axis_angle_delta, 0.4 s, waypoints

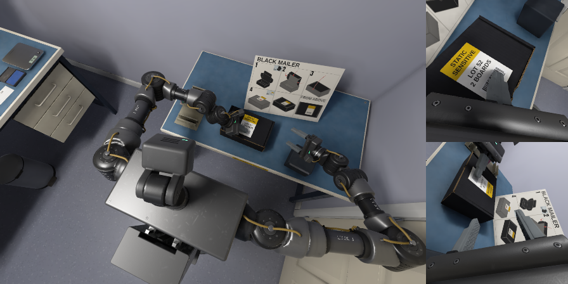R 492 -304 172, 42 84 -35, 45 15 88, 70. L 481 -94 88, 22 -68 -70, -95 -31 0, 0. Base. Camera 51 -117 1023, 31 15 -94, 39 -92 -2

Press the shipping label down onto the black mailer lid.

right position: 0.1 0.0 0.0
left position: -0.8 2.3 3.6; rotation: 0.35 0.93 0.00 0.5; gripper: 3.6
base: 0.0 0.0 0.0
